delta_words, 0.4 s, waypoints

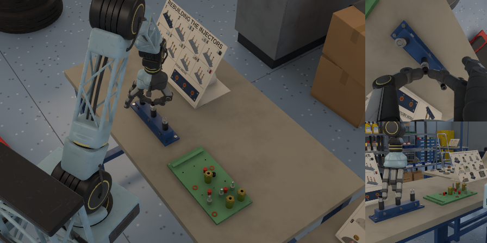R -116 1320 1287, -5 100 1, -99 -5 16, 8, tips 0 -18 158, 30 95 176, 0 13 160, -30 95 176. Camera 1434, 0 74 67, 100 0 0

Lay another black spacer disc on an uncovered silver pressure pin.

R right 1 down 9 tipaway 0 close 8t500505498i500500500m500492496r500500500
